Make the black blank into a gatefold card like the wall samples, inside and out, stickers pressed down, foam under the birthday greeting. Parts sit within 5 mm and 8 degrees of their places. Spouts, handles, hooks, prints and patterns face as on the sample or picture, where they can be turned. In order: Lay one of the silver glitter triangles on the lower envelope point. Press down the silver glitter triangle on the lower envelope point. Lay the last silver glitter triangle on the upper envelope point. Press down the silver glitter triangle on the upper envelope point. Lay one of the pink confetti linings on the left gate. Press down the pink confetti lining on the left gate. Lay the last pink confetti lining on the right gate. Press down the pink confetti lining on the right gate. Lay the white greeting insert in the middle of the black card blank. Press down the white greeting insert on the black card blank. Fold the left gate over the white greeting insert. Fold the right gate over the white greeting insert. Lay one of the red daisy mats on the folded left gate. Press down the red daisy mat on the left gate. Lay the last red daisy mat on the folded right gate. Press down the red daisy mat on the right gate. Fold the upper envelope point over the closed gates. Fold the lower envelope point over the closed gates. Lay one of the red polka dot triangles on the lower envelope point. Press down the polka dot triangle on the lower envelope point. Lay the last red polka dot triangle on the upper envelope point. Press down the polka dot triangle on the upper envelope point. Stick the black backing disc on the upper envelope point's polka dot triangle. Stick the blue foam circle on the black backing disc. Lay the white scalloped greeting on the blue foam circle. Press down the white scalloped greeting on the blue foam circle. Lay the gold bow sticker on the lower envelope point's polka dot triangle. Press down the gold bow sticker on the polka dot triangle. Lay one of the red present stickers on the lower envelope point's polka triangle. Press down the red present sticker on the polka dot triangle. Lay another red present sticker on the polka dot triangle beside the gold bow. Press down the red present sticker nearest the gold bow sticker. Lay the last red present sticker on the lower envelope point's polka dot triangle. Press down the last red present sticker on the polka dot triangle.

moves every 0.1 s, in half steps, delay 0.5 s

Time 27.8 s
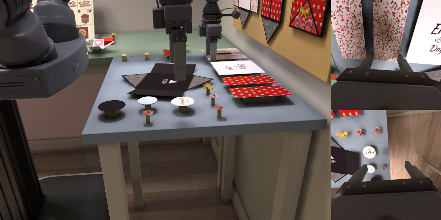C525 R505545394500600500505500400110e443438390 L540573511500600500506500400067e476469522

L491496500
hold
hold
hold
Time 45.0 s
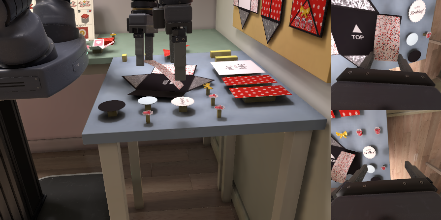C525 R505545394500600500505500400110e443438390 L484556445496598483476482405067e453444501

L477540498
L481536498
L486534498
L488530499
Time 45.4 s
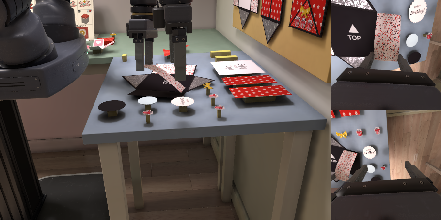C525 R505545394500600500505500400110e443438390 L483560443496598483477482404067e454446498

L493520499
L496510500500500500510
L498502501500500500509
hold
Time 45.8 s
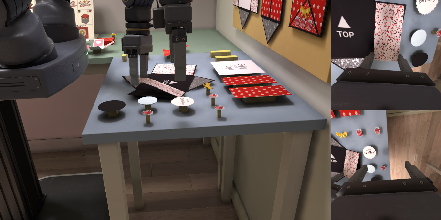C525 R505545394500600500505500400110e443438390 L479569442496598483477482404067e456450494

hold
hold
hold
hold
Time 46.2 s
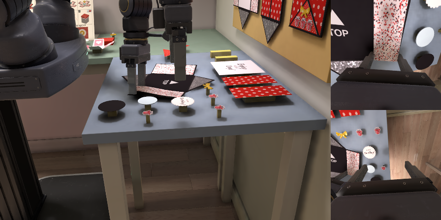C525 R505545394500600500505500400110e443438391 L478575442496598483477482404067e457453491

hold
L496492502
L499488503502500499460
L506490499510500497460
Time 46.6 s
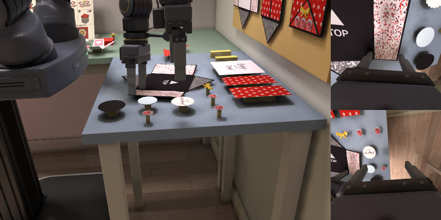C525 R505545394500600500505500400110e443438390 L478575442496598483477482404076e457453491

L513494496517500494460
L515498495521500494500
L513500496521500494500
L508502498514500497460
L503506501504500500468
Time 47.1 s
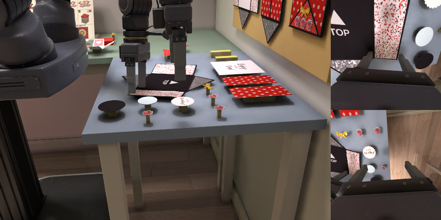C525 R505545394500600500505500400110e443438390 L478573442496599484477484404076e456452491

L499510503
L498512501
L498516501
L498516501
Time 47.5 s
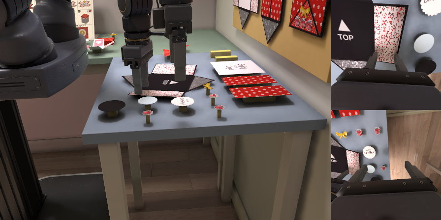C525 R505545394500600500505500400110e443438390 L481573440500600499476500403040e451454482

L499510503
L498504501
L498488501
L501472502
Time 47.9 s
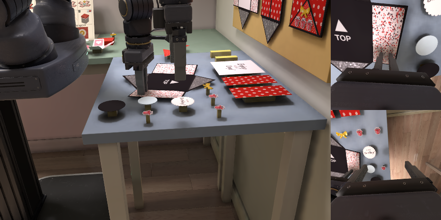C525 R505545394500600500505500400110e443438391 L482576440500600500476500403016e451456480

L517474498
L537488493
L545498491
L542502490
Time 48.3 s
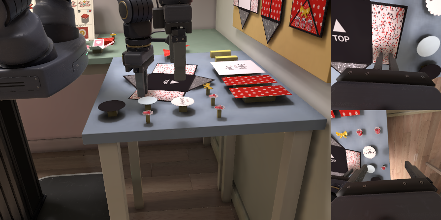C525 R505545394500600500505500400110e443438390 L482577440500600500476500403016e452457479

L524518495
L507530501
L499522503
hold
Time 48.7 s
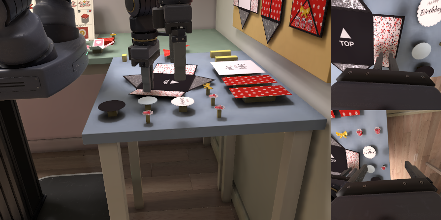C525 R505545394500600500505500400110e443438391 L487573439500600500476500403016e453456481

L498488501
L501472502
L517474498
L535488494
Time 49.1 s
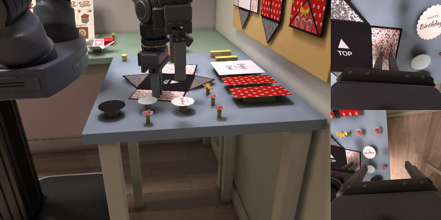C525 R505545394500600500505500400110e443438391 L492577438500600500476500403016e456462480

L545498491
L545502491
L525516496
L506530499
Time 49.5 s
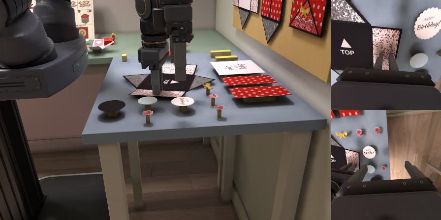C525 R505545394500600500505500400110e443438390 L493574438500600500476500403016e456461480

L498522501
L498508501
hold
hold
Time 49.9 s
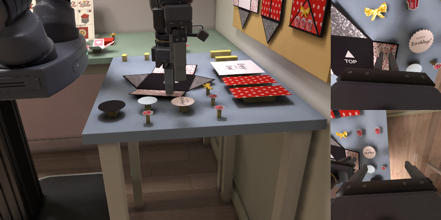C525 R505545394500600500505500400110e443438391 L502574436500600500476500403016e459465480

L498500501
L499490503
L500464504499500498500
L503436510496498497506
L517422525489496496500
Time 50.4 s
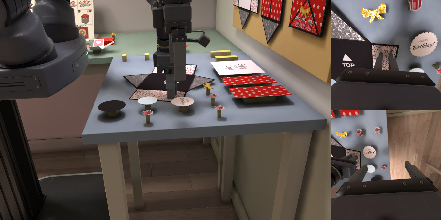C525 R505545394500600500505500400110e443438391 L502577435500600500476500403016e461468479

L534424546482494496500
L548450565475490495500
L559474578470486495500
L564490584468486494500
L565496581468486494500
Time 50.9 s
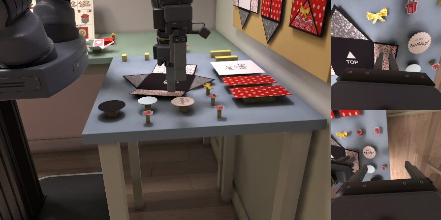C525 R505545394500600500505500400110e443438391 L503570436501600499477499403016e459463482

L566498583468486494500
L566498583466488495500
L565500586467488496500
L564500584467488496500
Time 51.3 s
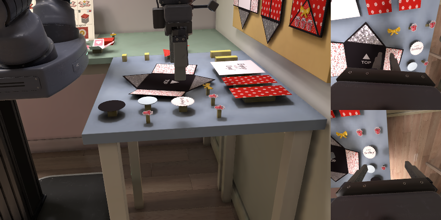C525 R505545394500600500505500400110e443438391 L514559449505598482484483403022e462454501

L564500584465488497500
L566498583465488497500
L567500585466488499500
L562504579466490499500
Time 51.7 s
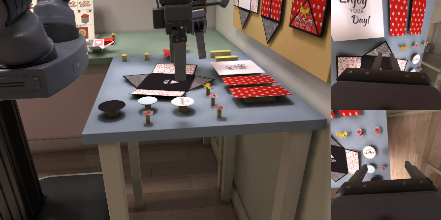C525 R505545394500600500505500400110e443438390 L529558466512590459492460409022e470458526

L546524560473492500500
L528542538484496499500
L513536516493498499500
L503518505
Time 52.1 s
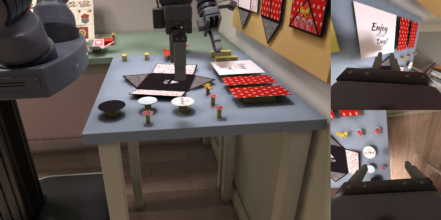C525 R505545394500600500505500400110e443438390 L544558484518577439499438422022e473471549

L499504498
L497502499
hold
hold
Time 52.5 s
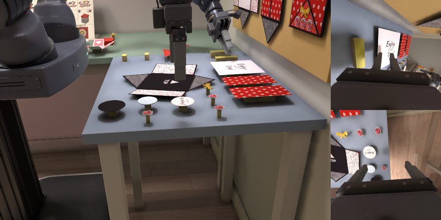C525 R505545394500600500505500400110e443438390 L555564498521564426503424435022e475488559

L497498499
hold
hold
L496498497
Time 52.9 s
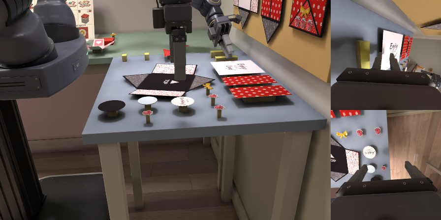C525 R505545394500600500505500400110e443438390 L555566498522563426503423436022e476491560

hold
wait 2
L499502498
L499508498
L498518496
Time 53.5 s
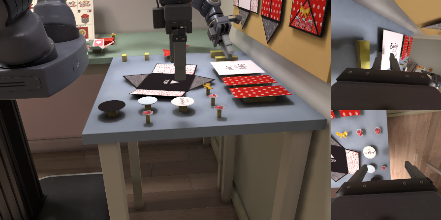C525 R505545394500600500505500400110e443438390 L555566498522563426503423436022e476491560

L499524494
L499516485
L499504476
L499490480
L498484492
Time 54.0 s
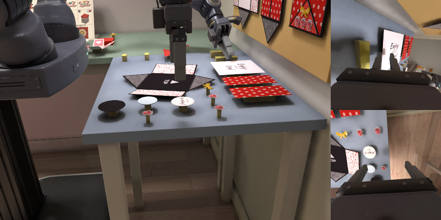C525 R505545394500600500505500400110e443438390 L555568497522563426503423436022e476492559

L498484496
L499490498
L499494498
hold
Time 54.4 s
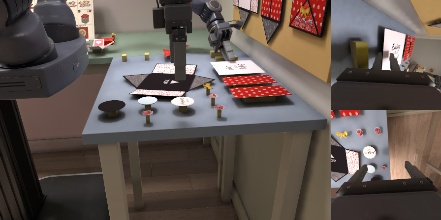C525 R505545394500600500505500400110e443438390 L555571493522563426503423436022e477494557

hold
L498498501500500500478
hold
hold
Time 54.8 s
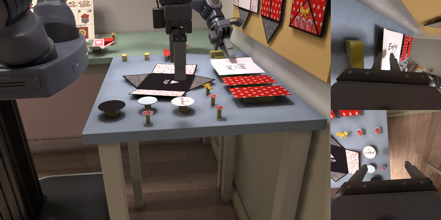C525 R505545394500600500505500400110e443438390 L555568493522563426503423436022e477492557

hold
hold
L497498499
hold
hold
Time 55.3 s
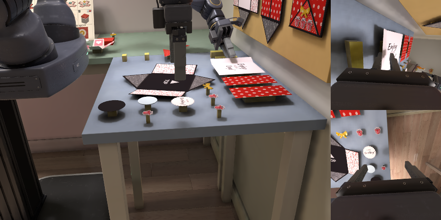C525 R505545394500600500505500400110e443438390 L556568493522563426503423436020e477492557

L496496497
L496494497
L496494497
L496494497
L496492497
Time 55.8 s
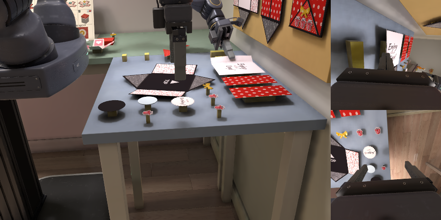C525 R505545394500600500505500400110e443438390 L556568493522564426504424436000e477492557

L496490497
L496490497
L496488497
L498486496
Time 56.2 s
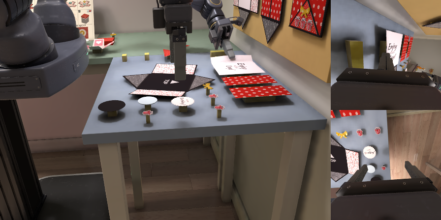C525 R505545394500600500505500400110e443438390 L556568493522564426504424435000e477492557

L497484495
L497482495
L497480495
L496476493
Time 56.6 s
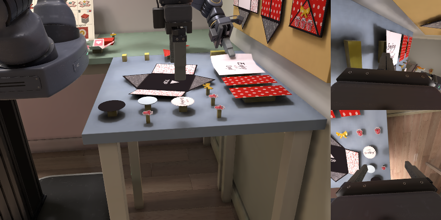C525 R505545394500600500505500400110e443438390 L556566493522564426504424436000e477491557

L496472493
L496478493
L498484492
L497466490
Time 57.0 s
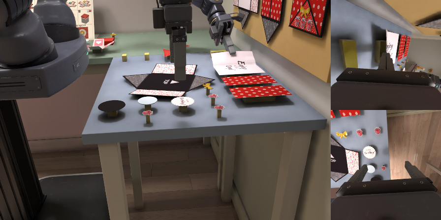C525 R505545394500600500505500400110e443438390 L556564491522563426504424436000e477489556

L496442484
L492424475500502500500
L481416467500504500500
L455432464500508500500
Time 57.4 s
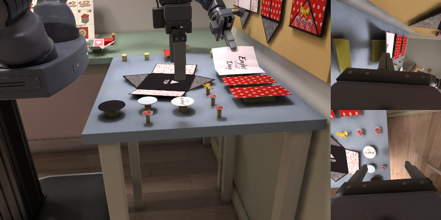C525 R505545394500600500505500400110e443438390 L556559489522563426504424436000e477486555

L428454462500510500500
L412476463500512500500e470460520
L405492467500514500500
L403500468500516500500
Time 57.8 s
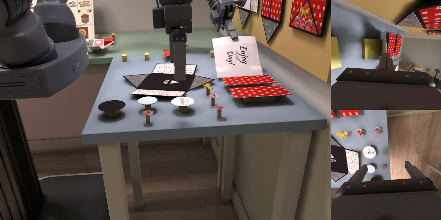C525 R505545394500600500505500400110e443438390 L555548485521563426503423436000e475478553

L403498466500516500500
L401498467500514500500
L402498469498514501500
L403500468498516501500
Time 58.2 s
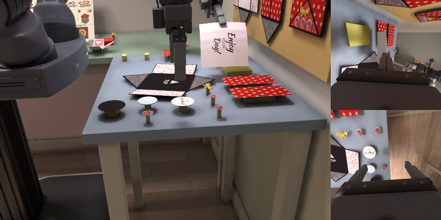C525 R505545394500600500505500400110e443438390 L541537477516564425499424435000e469466555

L408504468500514500500
L430518477500510500500
L453532486498508501500
L476530492
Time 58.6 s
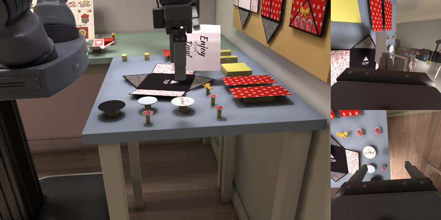C525 R505545394500600500505500400110e443438390 L520537470508564423491424436000e463460558

L492516497
L496506500
hold
hold
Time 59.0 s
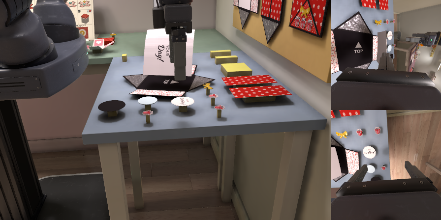C525 R505545394500600500505500400110e443438390 L501539464501564423485424437000e460457560

hold
hold
hold
L499498503
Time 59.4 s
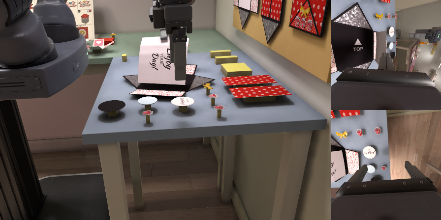C525 R505545394500600500505500400110e443438390 L498543463499563422485423438000e462461560

hold
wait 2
R496500506500500500460 L500504500
R496502515500502500460 L501510502
R493506535500504500460 L500520504
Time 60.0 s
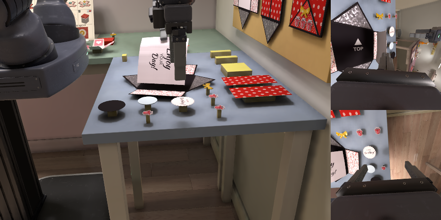C525 R505545394500600500505500400110e443438390 L498543463499563422485423438000e462461560

R488510557500508500500 L503530510
R486516579500510500460 L505530524
R484518593500512500460 L507526537
R484518597499514498460 L506528539
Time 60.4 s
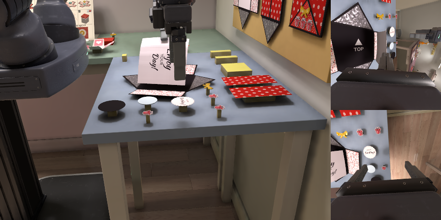C525 R505545395500600500505500400110e443438391 L498544463499563422485423438000e462461560

R482520598500514500463 L506532539
R482520598502514499500 L505536538
R484520597502514499500 L504540531
R483520596500514500500 L504540525
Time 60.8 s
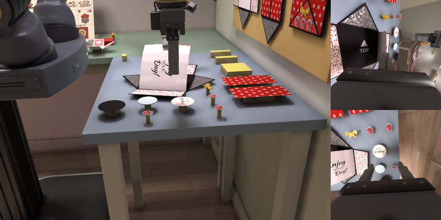C525 R503548409500600500499500400063e445438394 L500550467499563422484423438000e464465562

R483520596500512500500 L504540521
R487524589502510499500 L503538514
R492530582502510499500 L501534511
R498538568 L499530507
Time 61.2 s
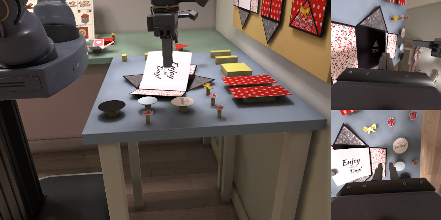C525 R500553431500600500488500401019e451438404 L502558475499563422485423438000e464471568

R502542557500504500500 L500524504
R504540545 L499516503
R504536536 L498510501
R503526523
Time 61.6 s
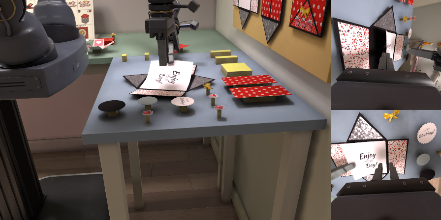C525 R497558452500600500479500402019e457439417 L503567479499563422485423438000e466478570

R504512512
hold
R497500499
R497500499
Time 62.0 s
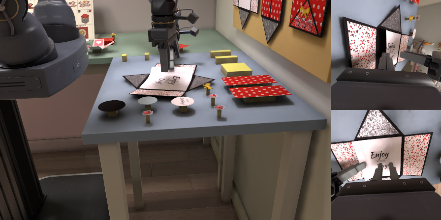C525 R498568464500600499476499403019e464445429 L503572480499563422485423438000e467482571

hold
hold
hold
R499498498
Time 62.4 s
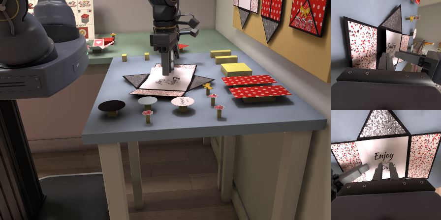C525 R499570466500600500476500403019e467448433 L503572480499563422485423438000e467483571

R498498496 L499498498
hold
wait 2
R499504498
R499512498
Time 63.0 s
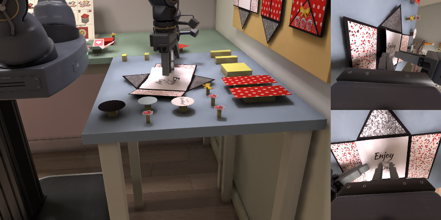C525 R499570466500600500476500403019e467448433 L503572480499563422485423438000e467483571

R497524499
R497532499
R498526501
R500514500
hold
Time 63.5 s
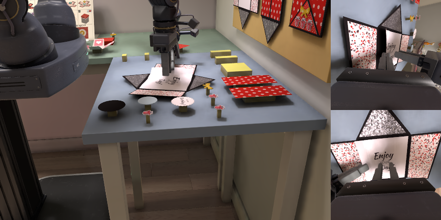C525 R499571466500600500476500403019e467449433 L503572480499563422485423438000e467483571

hold
L497500499500500500521
hold
hold
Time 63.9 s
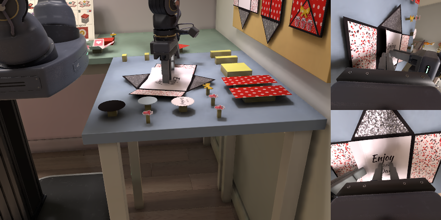C525 R499577466500600500476500403019e470452435 L503572480499563422485423438000e467483571

hold
hold
R498504496500500500500
hold
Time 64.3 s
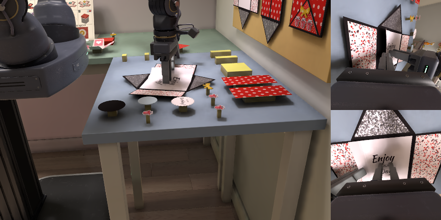C525 R499577466500600500476500403019e470452435 L503572480499563422485423438000e467483571

L499498503
L501498506
L504496512
L503494519503500501519
